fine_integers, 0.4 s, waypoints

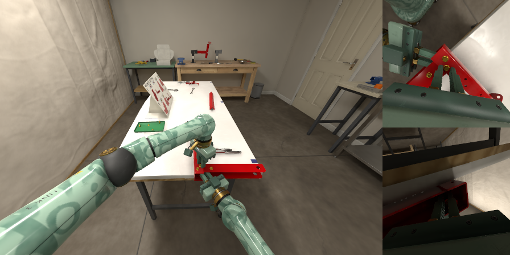R 545 -46 37, 87 49 1, -49 87 0, 10. L 556 -45 70, 0 0 -100, 82 58 0, 17. Base. Head 0 35. Camera 178 0 531, 82 0 -57, 0 -100 0
54529,-4552,3713,-3998,15216,4045,992,55599,-4501,6964,-14447,-27889,66,1685,0,0,0,10,6118

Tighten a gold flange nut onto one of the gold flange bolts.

54569,-4512,3608,-4033,15246,4023,0,55840,-4094,7059,-882,-31422,24,1685,-8,-4,-1,8,6122
